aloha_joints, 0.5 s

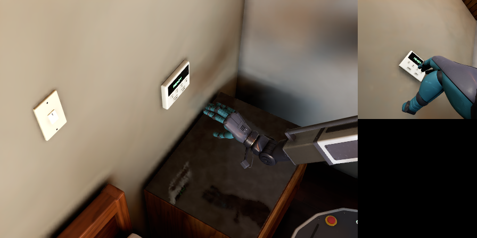R joints 1 43 114 0 62 0, 684 3 768, 93 -1 -37, 37 -1 93, 93, tips 15 -10 122, 21 104 119, 4 105 122, -13 106 120, -28 101 99. Torso joints 672. Camera 199 913 2036, 36 -53 -77, -84 -54 -3
[0.022, 0.754, 0.114, -0.007, 1.082, 0.008, 1.00, 0.015, -0.010, 0.122, 0.021, 0.104, 0.119, 0.004, 0.105, 0.122, -0.013, 0.106, 0.120, -0.028, 0.101, 0.099, 0.672]

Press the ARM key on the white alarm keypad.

done
